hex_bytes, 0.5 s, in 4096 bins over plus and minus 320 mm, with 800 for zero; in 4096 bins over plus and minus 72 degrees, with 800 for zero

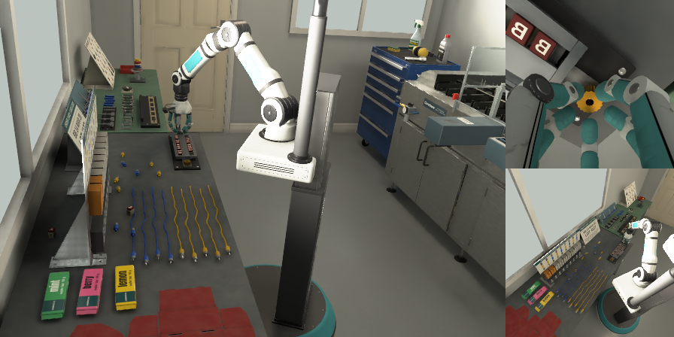R -276 836 2155, 0 100 0, 5 0 100, 30, tips 0 -23 147, 21 -7 147, 14 19 146, -13 18 146, -22 -7 147. Base. Camera 883, 4 42 90, 100 -8 0

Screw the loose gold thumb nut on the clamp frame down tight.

7FD8028278018003ACCFB800800800800800800800800800800800800800800800800800800
